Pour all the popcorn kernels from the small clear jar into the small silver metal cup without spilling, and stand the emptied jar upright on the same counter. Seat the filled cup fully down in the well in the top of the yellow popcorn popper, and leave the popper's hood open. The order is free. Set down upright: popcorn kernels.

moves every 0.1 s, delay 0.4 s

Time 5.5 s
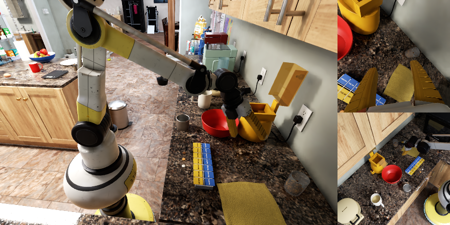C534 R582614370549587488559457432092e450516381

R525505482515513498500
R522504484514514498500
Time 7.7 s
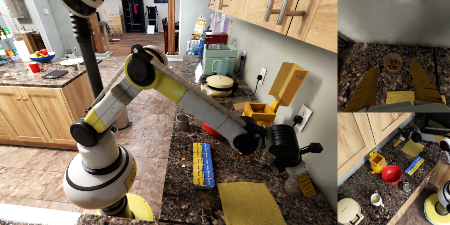C534 R618639341555583509517500401092e487539363

R502502500
hold
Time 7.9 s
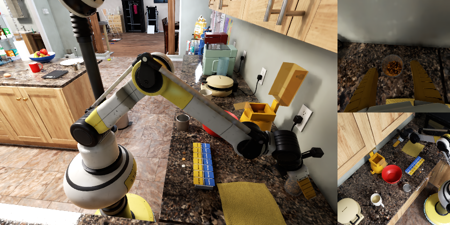C534 R622645342555583510517500401092e491543362

R500500500500500500460
R499500500500500500460
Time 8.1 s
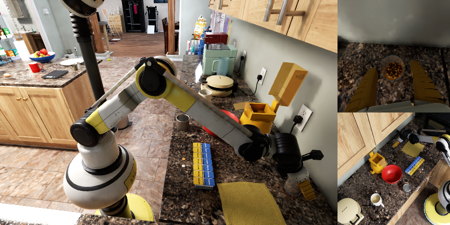C534 R624647342555583509516500401092e494546362

R499500500500500500460
hold
R501500500500500500460
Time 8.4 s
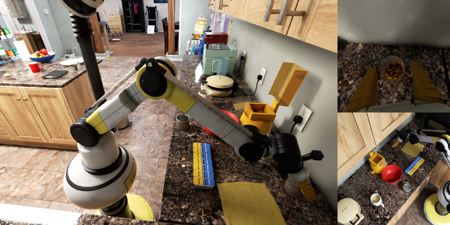C534 R624647342555583509516500401092e494547362

R500500500500500500460
R500500500500500500490
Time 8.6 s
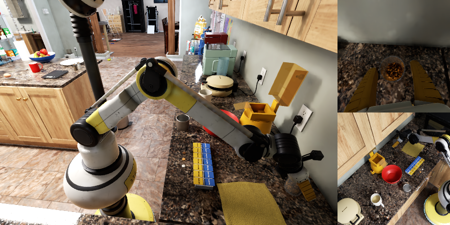C534 R624647342555583509516500401092e494546362

R500500500500500500490
R500500500500500500490
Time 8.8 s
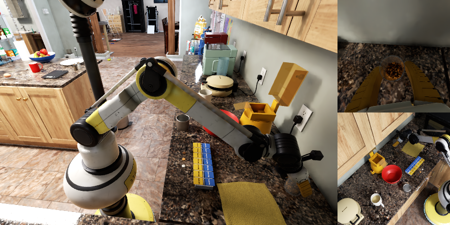C534 R624647342555583509516500401055e494546362

hold
hold
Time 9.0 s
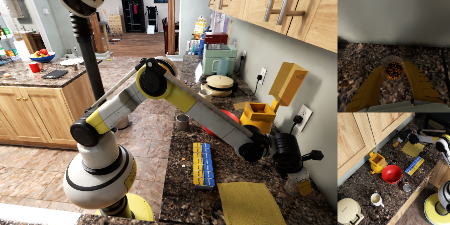C534 R624647342555583509516500401055e494546362

hold
hold
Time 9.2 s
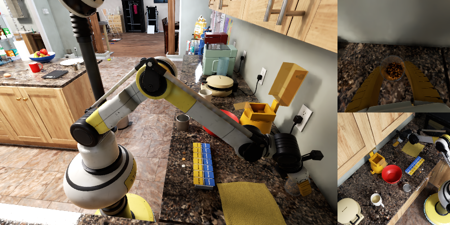C534 R624647342555583509516500401055e494546362

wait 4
R500491500500499501500
R498480501
R490469504500497500500
R480463509500494499500
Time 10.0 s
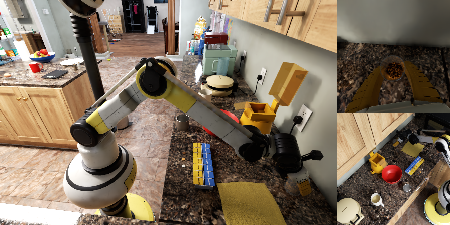C534 R624647342555583509516500401055e494546362

R467468515501489499500
R457476520501485500500
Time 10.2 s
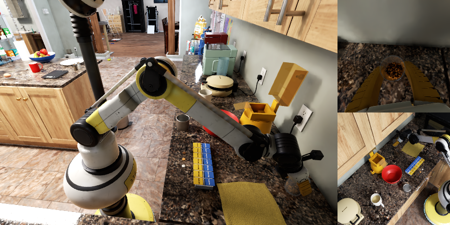C534 R624646342555583509517500401055e494546362

R453483522501482500500
R453486522500480501500
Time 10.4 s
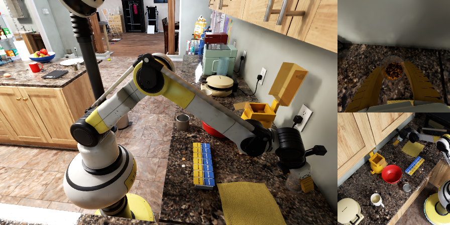C534 R622640343554583510518500402055e491543363

R453487523500479501500
R454487523501480501500
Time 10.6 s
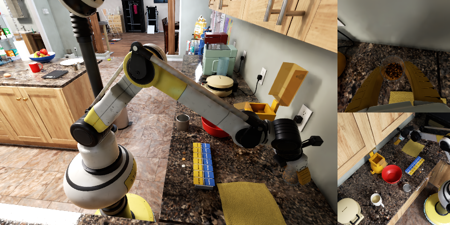C534 R616633346554583514525500403055e485536364

R454487524501480501500
R453488525501479501500
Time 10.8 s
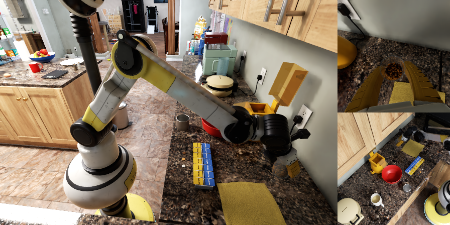C534 R606629350552583520536500407055e478531366

R454489526501479501500
R455490528500479501500
